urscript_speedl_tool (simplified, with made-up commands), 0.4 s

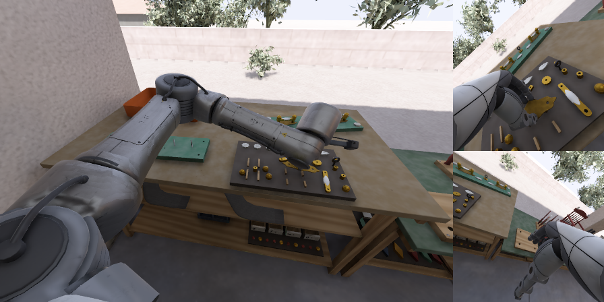R 612 229 82, 0 100 0, 49 0 87, 104, tips 9 -10 133, 25 112 135, 7 113 135, -11 113 131. L 251 409 449, -1 100 0, -31 0 -95, 31, tips 15 -28 134, 26 -74 135, 6 -76 135, -11 -46 60. Base. Head 29 39. Camera 483, 0 63 78, 100 0 0

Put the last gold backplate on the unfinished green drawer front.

right: speedl(in_tool([0.000, 0.000, 0.000, 0.00, 0.00, 0.00]), a=5)
right: rq_move(0)
right: set_thumb([0.000, 0.000, 0.000])
right: set_index([0.000, 0.000, 0.000])
right: set_middle([0.000, 0.000, 0.000])
right: set_ring([0.000, 0.000, 0.000])
left: speedl(in_tool([-0.090, -0.005, -0.060, 0.01, 0.01, -0.03]), a=5)
left: rq_move(215)
left: set_thumb([0.000, 0.000, 0.000])
left: set_index([0.000, 0.000, 0.000])
left: set_middle([0.000, 0.000, 0.000])
left: set_ring([0.000, 0.000, 0.000])
set_base([0.000, 0.000, 0.000])
set_head([0.00, 0.00])
